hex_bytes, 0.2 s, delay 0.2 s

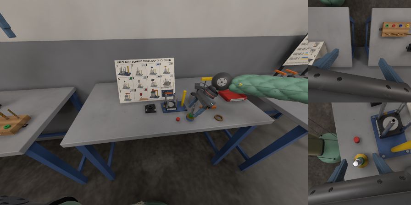R 227 426 430, -48 88 -6, -13 0 99, 69. L -601 54 467, 0 100 0, -99 0 10, 110. Base. Camera 501, 0 65 76, 100 0 0

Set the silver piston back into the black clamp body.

7F58058108106248035E47FD7FA7FE800800800000800800800
